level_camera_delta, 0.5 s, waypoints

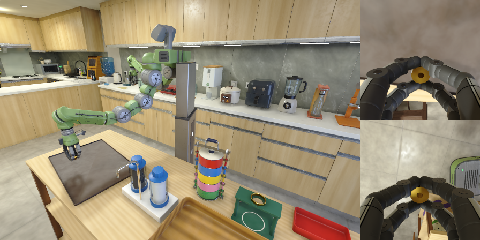R -509 309 1870, 1 100 1, 93 0 -38, 0, tips 19 -6 146, 18 7 146, -18 6 146, -18 -7 146. L -598 549 804, 0 100 -1, 84 -1 -54, 0, tips 19 7 146, 18 -6 146, -18 -5 145, -18 8 146. Base. Camera 642, 0 37 93, 100 -1 0

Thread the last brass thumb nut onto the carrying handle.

R422500372499465501500t500504498i500493497m500493497r500507497 L467431642501489500500t500495498i500508496m500507497r500493497 B500500500
